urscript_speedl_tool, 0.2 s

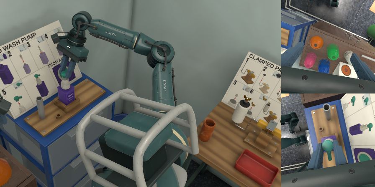R -201 777 894, -28 91 -31, -78 -3 63, 23. L -318 633 474, 0 100 0, -49 0 -87, 110. Base. Camera 960, 7 69 72, 99 -11 0

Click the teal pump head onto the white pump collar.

speedl(in_tool([0.012, 0.000, -0.043, 0.00, 0.00, 0.00]), a=5) # right
rq_move(224) # right
speedl(in_tool([0.000, 0.000, 0.000, 0.00, 0.00, 0.00]), a=5) # left
rq_move(0) # left
set_base([0.000, 0.000, 0.00])
